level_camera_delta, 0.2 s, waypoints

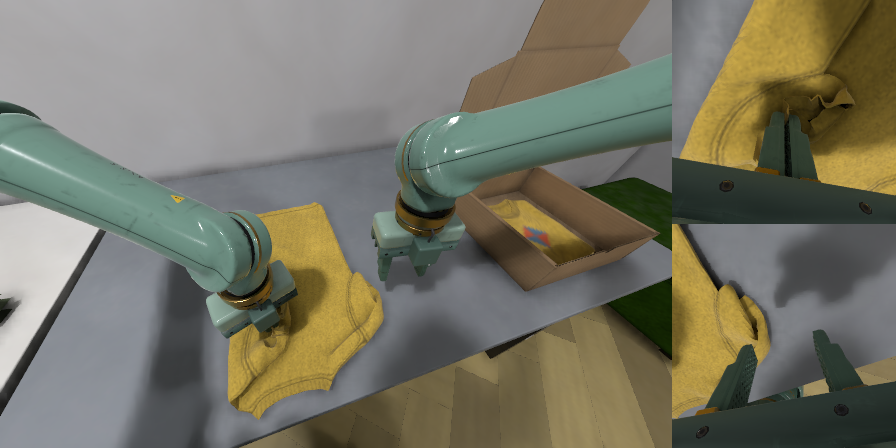R 112 325 213, 1 100 0, 99 -1 14, 55. L -117 401 156, 1 100 1, 81 -1 58, 2. Base. Head 0 45. Camera 423, 0 71 71, 100 0 0

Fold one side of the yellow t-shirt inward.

R500500500501500500500 L502498501500499500498 E504499
